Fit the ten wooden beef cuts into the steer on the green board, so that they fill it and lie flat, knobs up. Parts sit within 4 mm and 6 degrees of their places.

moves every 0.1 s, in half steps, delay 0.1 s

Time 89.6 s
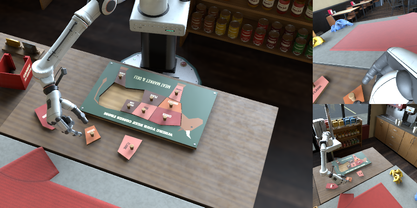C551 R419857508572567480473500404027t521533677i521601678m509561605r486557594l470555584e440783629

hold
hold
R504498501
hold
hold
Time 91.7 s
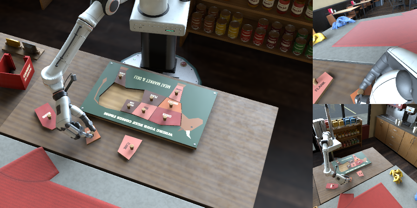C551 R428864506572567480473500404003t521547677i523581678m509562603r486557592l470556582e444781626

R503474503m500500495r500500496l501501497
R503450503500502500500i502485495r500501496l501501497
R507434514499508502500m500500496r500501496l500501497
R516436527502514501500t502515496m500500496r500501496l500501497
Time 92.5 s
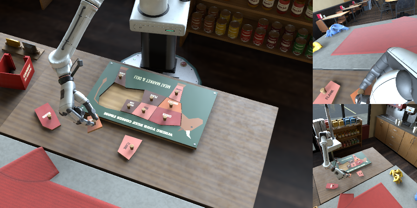C551 R432849513568567469459500409002t521548676i523581678m509562593r486558583l470559575e451754634

R535498561502530501500
R538500561503530500500m500502498r499502499
R536500557501528498500
R534500552500526500500
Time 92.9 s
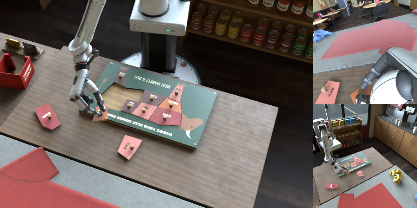C551 R439848525558567454439499421003t521548677i523581678m509563590r485559580l469560573e460737643

R532500548502524501500
R529500546503524500500
R528500542501522498500
R526500540500520500500
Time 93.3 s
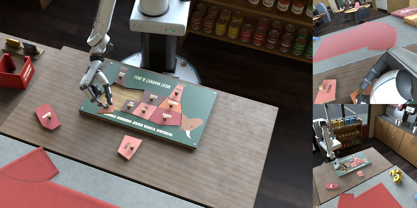C551 R445848535548567444424500435003t521548677i523581678m509564589r485560580l469560573e469728649

R527502539500520500500
R526504538500522500500
R524510536500520500500
R523516535500520500500
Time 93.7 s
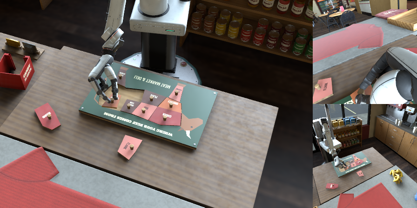C551 R450849544538567437414500448003t521548677i523581678m509564589r485560580l469560573e476723653

R516524527500516500500
R511528517500510500500
R506522508
R503510503t503516495r500501499
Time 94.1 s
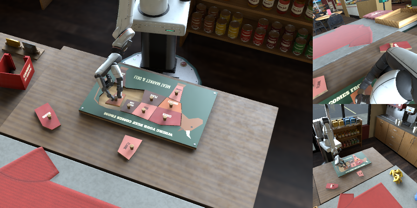C551 R454854550530567433409500459003t521548677i523581678m509564589r485560580l469560573e479723652

R500502500500500500500
R500498500
hold
hold
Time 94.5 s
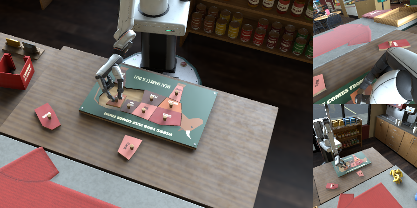C551 R454856550530567432409500460003t522548676i523581678m509564589r486561580l469560572e479724651

hold
hold
R499498502
hold
R499498502
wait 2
R499506504498502499500
R498512506
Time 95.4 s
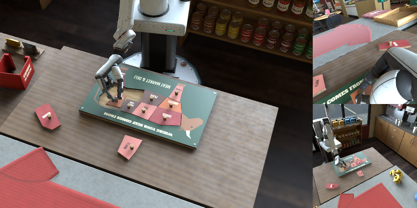C551 R454856550530567432409500460003t522548676i523581678m509564589r486561580l469560572e479724651

R498514506
R499510502500502500500
R499508502
R502508501
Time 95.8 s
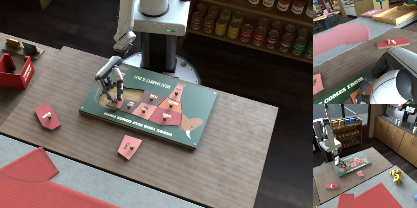C551 R453859550530567432408501461003t522548676i523581678m509564589r486561580l469560572e478725648

R502508501
R501508498
R501508498500498500500
R503508497
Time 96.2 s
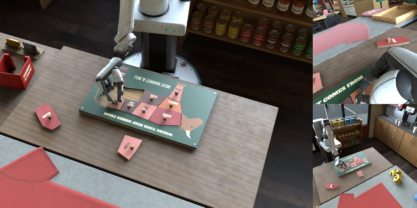C551 R454861550530567432408501461003t522548676i523581678m509564589r486561580l469560572e478727646

hold
R500500500
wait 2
R502498501
R503498500
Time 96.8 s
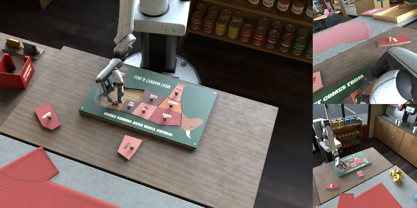C551 R454862549530567432408501460003t522548676i523581678m509564589r486561580l469560572e477728645

R504500498
R503500500
hold
R502498501
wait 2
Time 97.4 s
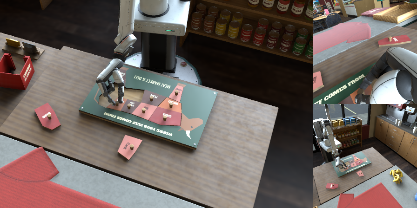C551 R454862549530567432408501460003t522548676i523581678m509564589r486561580l469560572e478728645

Rt502512497i502489496
Rt501504499i501496499
R502496501t500499500i500501500
R500492503t500499500
R498474506t500498500i499502500
R489458507t500498500i499502500
R463458503t500495500i499507500m500499502r500499502l500499502
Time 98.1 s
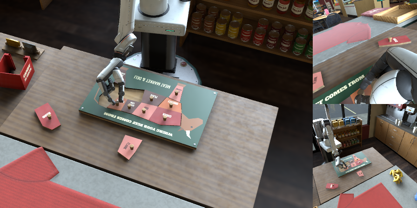C551 R454860549530567432408501460006t522546677i523582678m509564589r486561580l469560572e478726647

R433468496t500490500i499512500m500501505r500500505l500500504
R410480492t500487500i499516500m500500507r500498505l501497507
R400492489t499491500m500496508r500498509l502496506
R400498488t500496500m500498509l501497506
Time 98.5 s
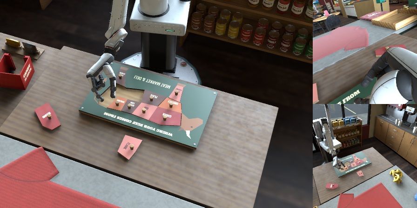C551 R441853548530567432408501460022t522537677i522594678m509564594r486560584l469559576e474724653

R400498488r500499507l501499505
R400498488m500502505r500500503l500500503
R400498488m499500503r500500502l500500502
R400498488r500499501
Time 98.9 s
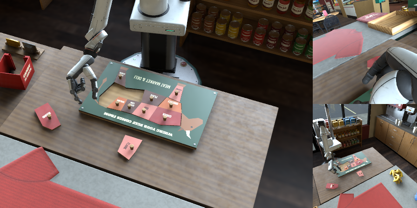C551 R419853545531567432409501460028t521533677i521601679m509562603r486558592l470555583e463729652

R400498488m500500502
R403498488m500500501
R403498488499504502500
R404500487
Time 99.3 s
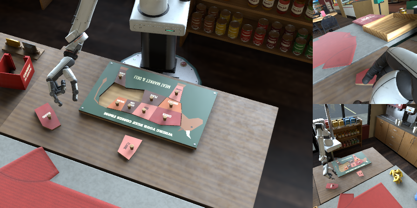C551 R397853543531567432409501459028t522533677i521601679m509562605r486557593l469555584e453736651

R414504487
R431510492
R451516496
R477512496500502503500
